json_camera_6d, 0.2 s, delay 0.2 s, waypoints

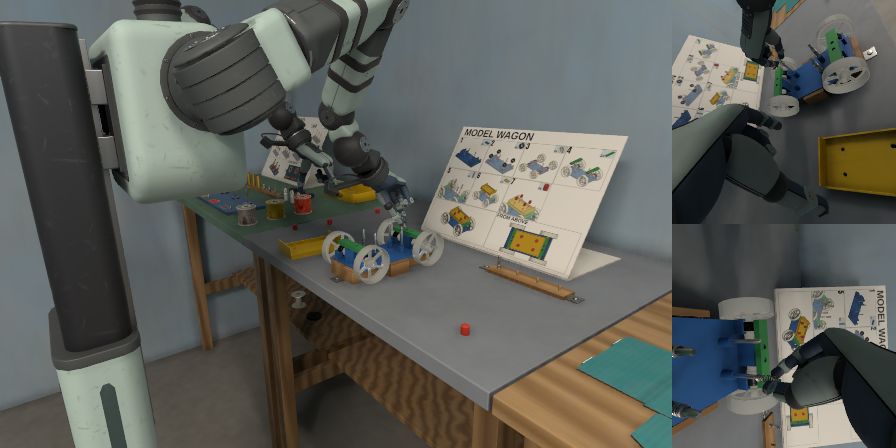R 140 -10 961, 43 90 10, 46 -31 83, 0, tips 13 30 105, 13 47 105, 5 37 61, -9 34 54. L -42 -81 1098, 3 95 30, -91 -10 40, 61, tips 12 11 103, 13 -89 104, 6 -37 63, -8 -34 56. Base. Camera 374, -4 -96 -28
{"right": {"position": [0.140, -0.010, 0.961], "rotation": [-0.779, 0.315, 0.542, 0.457, -0.307, 0.835], "gripper": 0.000, "thumb": [0.013, 0.030, 0.105], "index": [0.013, 0.047, 0.105], "middle": [0.005, 0.037, 0.061], "ring": [-0.009, 0.034, 0.054]}, "left": {"position": [-0.042, -0.081, 1.098], "rotation": [-0.408, 0.283, -0.868, -0.912, -0.099, 0.397], "gripper": 0.061, "thumb": [0.012, 0.011, 0.103], "index": [0.013, -0.089, 0.104], "middle": [0.006, -0.037, 0.063], "ring": [-0.008, -0.034, 0.056]}, "base": [0.000, 0.000, 0.000]}

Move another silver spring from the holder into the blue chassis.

{"right": {"position": [0.140, -0.010, 0.961], "rotation": [-0.779, 0.315, 0.542, 0.457, -0.307, 0.835], "gripper": 0.000, "thumb": [0.013, 0.032, 0.105], "index": [0.013, 0.046, 0.106], "middle": [0.005, 0.037, 0.060], "ring": [-0.009, 0.034, 0.054]}, "left": {"position": [-0.042, -0.081, 1.098], "rotation": [-0.408, 0.283, -0.868, -0.912, -0.099, 0.397], "gripper": 0.060, "thumb": [0.012, 0.010, 0.103], "index": [0.013, -0.088, 0.104], "middle": [0.006, -0.037, 0.062], "ring": [-0.008, -0.034, 0.056]}, "base": [0.000, 0.000, -0.001]}
